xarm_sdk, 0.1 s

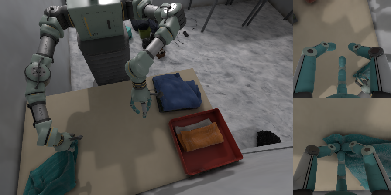R 671 -312 21, 1 -1 -100, 84 -54 1, 5, tips 0 -13 143, 9 3 142, -8 2 142. L 655 111 229, 47 0 -88, 88 -1 47, 32, tips 0 24 146, 21 -12 146, -21 -12 146. Base. Camera 890 29 897, -41 16 -90, 27 96 5
right.set_servo_cartesian([671.3, -312.4, 20.8, 179.3, -0.1, 57.6])
right.set_gripper_position(29)
right.move_thumb(0.0, -13.2, 143.0)
right.move_index(9.3, 2.7, 142.4)
right.move_middle(-8.0, 2.2, 142.2)
left.set_servo_cartesian([655.3, 111.2, 229.0, 152.0, 0.1, 89.6])
left.set_gripper_position(193)
left.move_thumb(0.0, 24.2, 146.3)
left.move_index(20.9, -12.0, 146.1)
left.move_middle(-20.8, -12.0, 146.1)
base.move(0.0, 0.0, 0.0)

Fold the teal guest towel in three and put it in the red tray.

right.set_servo_cartesian([670.3, -311.8, 37.0, 178.9, 0.0, 55.6])
right.set_gripper_position(65)
right.move_thumb(0.0, 4.1, 132.7)
right.move_index(-15.7, -9.2, 124.4)
right.move_middle(15.9, -9.4, 123.9)
left.set_servo_cartesian([655.2, 111.4, 229.2, 151.9, 0.1, 89.6])
left.set_gripper_position(192)
left.move_index(21.5, -12.1, 146.3)
left.move_middle(-21.5, -12.2, 146.3)
base.move(0.0, 0.1, 0.0)
